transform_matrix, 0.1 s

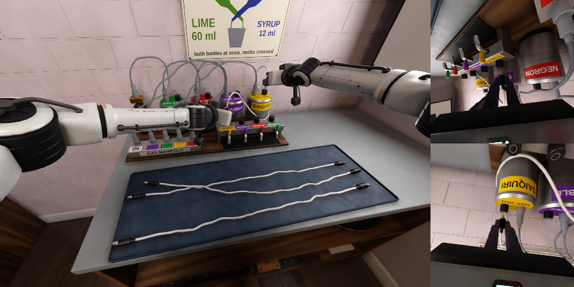R 843 -318 226, 91 4 -41, -5 100 0, 16. L 724 -114 148, 79 -46 -41, 51 86 0, 16. Base. Camera 154 -9 471, 76 -8 -65, -11 -99 0
right matrix: -0.411 -0.048 0.910 0.843 -0.020 0.999 0.044 -0.318 -0.911 0.000 -0.412 0.226; gripper: 0.016
left matrix: -0.355 0.507 0.786 0.724 0.209 0.862 -0.462 -0.114 -0.911 0.000 -0.412 0.148; gripper: 0.016
base: 0.000 0.000 0.000

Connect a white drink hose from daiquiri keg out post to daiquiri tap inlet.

right matrix: -0.411 -0.049 0.910 0.843 -0.019 0.999 0.045 -0.318 -0.911 0.001 -0.411 0.225; gripper: 0.000
left matrix: -0.354 0.506 0.786 0.724 0.208 0.862 -0.462 -0.114 -0.912 0.000 -0.411 0.147; gripper: 0.000
